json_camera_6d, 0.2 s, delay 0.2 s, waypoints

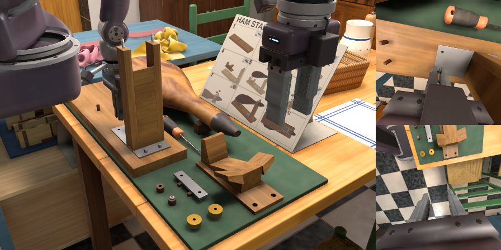R 144 -23 526, 0 87 49, 83 -27 49, 44. L -177 -31 990, 0 87 49, 55 41 -73, 10. Base. Camera 1310, -1 -87 -50
{"right": {"position": [0.144, -0.023, 0.526], "rotation": [-0.560, -0.408, 0.721, 0.828, -0.272, 0.490], "gripper": 0.044}, "left": {"position": [-0.177, -0.031, 0.990], "rotation": [0.833, -0.273, 0.481, 0.553, 0.408, -0.727], "gripper": 0.010}, "base": [0.000, 0.000, 0.000]}

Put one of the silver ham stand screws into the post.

{"right": {"position": [0.144, -0.023, 0.526], "rotation": [-0.560, -0.408, 0.721, 0.828, -0.271, 0.490], "gripper": 0.044}, "left": {"position": [-0.147, -0.041, 1.006], "rotation": [0.825, -0.284, 0.488, 0.565, 0.405, -0.719], "gripper": 0.000}, "base": [0.000, 0.000, 0.000]}
